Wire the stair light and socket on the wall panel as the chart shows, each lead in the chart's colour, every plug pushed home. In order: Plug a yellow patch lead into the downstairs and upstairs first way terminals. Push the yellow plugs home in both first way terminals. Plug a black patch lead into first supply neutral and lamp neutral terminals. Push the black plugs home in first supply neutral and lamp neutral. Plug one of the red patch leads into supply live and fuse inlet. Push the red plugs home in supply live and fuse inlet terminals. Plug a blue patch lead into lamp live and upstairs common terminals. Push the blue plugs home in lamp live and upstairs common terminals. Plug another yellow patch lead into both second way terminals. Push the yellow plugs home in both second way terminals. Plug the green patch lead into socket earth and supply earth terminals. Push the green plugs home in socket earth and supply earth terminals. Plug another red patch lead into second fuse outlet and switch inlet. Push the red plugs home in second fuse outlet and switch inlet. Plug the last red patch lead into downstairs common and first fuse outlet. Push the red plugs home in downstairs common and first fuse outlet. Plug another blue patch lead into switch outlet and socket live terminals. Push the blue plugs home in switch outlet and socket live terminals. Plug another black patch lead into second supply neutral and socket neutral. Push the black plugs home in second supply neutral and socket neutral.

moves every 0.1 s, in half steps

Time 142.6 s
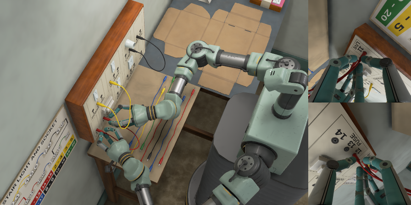C560 R454863434403520489517532407021t500482647i515509646m484509647e545839501 L447864419442523578421463452012t500513644i512492646m487492646e511843309

Lt500501501i502499500m499500500
L504498501t500503502m498499500
Lt500504502i502499500m498499501
Lt500504502i502500500
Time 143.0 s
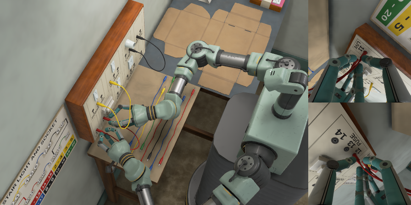C560 R454863434403520489517532407021t500482647i515509646m484509647e545839501 L447864419442523578421463452017t500515646i514491646m485491646e511843309

hold
Rt500496500i504502500m497502500 Lt500506501i505498500m496498500
Rt500492500i507504500m494504500 Lt500509500i507496500m493496500
hold
Rm496502500 Lm495498500
